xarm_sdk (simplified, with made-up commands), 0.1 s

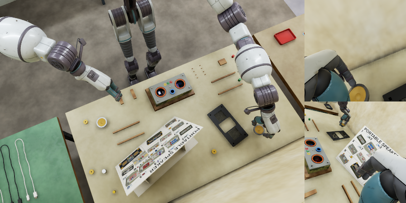R 439 -316 272, -1 1 -100, 82 57 0, 119, tips 21 -14 152, 30 130 154, 6 130 155. L 898 327 63, 4 1 -100, -97 -24 -4, 34, tips 21 -19 153, 22 -92 155, 9 -55 79. Base. Camera 861 -262 1185, -29 12 -95, 41 91 -1
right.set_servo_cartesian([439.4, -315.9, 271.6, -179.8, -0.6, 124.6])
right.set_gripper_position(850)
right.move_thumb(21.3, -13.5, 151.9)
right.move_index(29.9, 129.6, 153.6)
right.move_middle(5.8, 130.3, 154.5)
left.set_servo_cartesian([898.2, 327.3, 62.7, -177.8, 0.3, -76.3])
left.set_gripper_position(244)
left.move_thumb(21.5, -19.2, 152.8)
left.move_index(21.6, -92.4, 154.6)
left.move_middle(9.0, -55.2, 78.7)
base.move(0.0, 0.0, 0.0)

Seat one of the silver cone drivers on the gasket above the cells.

right.set_servo_cartesian([438.9, -316.1, 272.0, -179.8, -0.5, 124.6])
right.move_thumb(21.3, -13.4, 152.0)
right.move_index(30.0, 129.5, 153.6)
right.move_middle(5.7, 130.2, 154.5)
left.set_servo_cartesian([854.3, 300.6, 73.2, -178.2, 0.3, -78.9])
left.set_gripper_position(133)
left.move_thumb(21.8, -29.0, 151.8)
left.move_index(22.7, -82.9, 153.4)
left.move_middle(9.0, -55.3, 78.6)
base.move(0.0, -0.1, 0.0)
